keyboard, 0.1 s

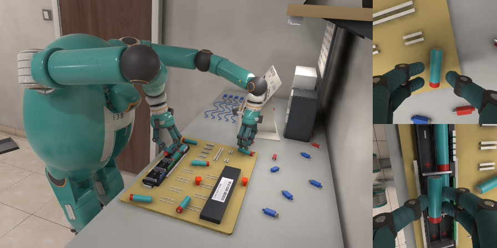R -35 498 955, 26 97 0, 90 -24 -36, 13, tips 0 -15 145, 12 16 146, -12 14 147. L 269 499 1027, -3 100 -3, 63 4 77, 28, tips 0 23 145, 12 -22 147, -12 -22 147. Base. Camera 550, 2 38 92, 100 -6 0

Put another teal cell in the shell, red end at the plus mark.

R> f2 x13 L> d1 f3
